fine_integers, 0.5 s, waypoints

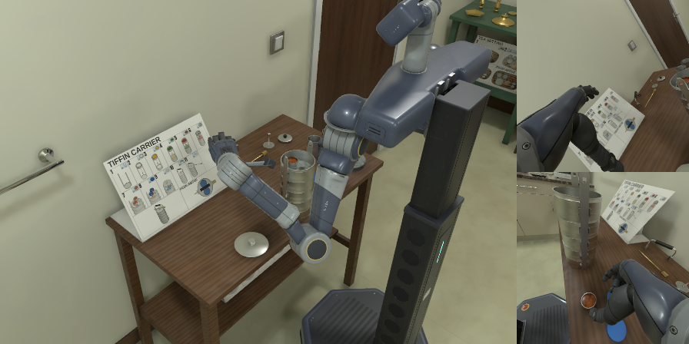R 334 -121 98, -34 30 -89, 63 77 2, 39, tips 15 10 124, 15 84 126, 6 44 74, -10 40 66, -21 39 59. L 375 363 356, 41 -28 -87, -71 50 -50, 96, tips 15 28 114, 21 -121 115, 4 -122 116, -13 -122 112, -28 -118 91. Base. Camera -492 1180 1255, 53 -58 -62, -74 -67 0
33414,-12120,9835,-9031,-25387,-2415,3941,1483,953,12434,1514,8422,12560,616,4365,7407,-990,4041,6584,-2141,3924,5918,37451,36346,35616,-13062,25030,-6682,9600,1525,2772,11423,2124,-12125,11491,417,-12172,11599,-1261,-12210,11230,-2845,-11818,9126,0,0,0

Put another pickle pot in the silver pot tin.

32390,-11266,4955,-9227,-25060,-2314,3948,1495,923,12434,1516,8442,12560,617,4366,7417,-994,4058,6588,-2135,3954,5951,37430,36347,35625,-13059,25027,-6680,9600,1520,2768,11424,2122,-12121,11495,420,-12174,11593,-1259,-12226,11223,-2792,-11847,9123,8,0,1
